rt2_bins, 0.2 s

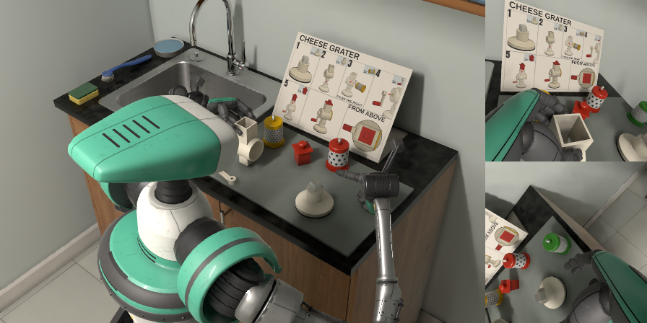R 474 -65 229, -1 92 -40, 68 -29 -67, 92, tips 15 -7 124, 24 101 125, 6 101 125, -10 40 66, -22 39 59. L 435 372 156, 21 -79 -57, -97 -26 -1, 42, tips 15 -18 124, 20 -75 125, 4 -75 126, -13 -75 122, -28 -70 109. Base. Camera -317 -853 1201, 40 66 -63, 84 -54 -4

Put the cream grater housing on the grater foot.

0 128 128 128 128 128 128 10 128 128 128 128 128 128 128 128 128 128 128 128 128 128 128 131 113 148 128 128 122 183 128 128 128 128 128 128 128 128 128 128 128 128 128 128 128 128 128 128
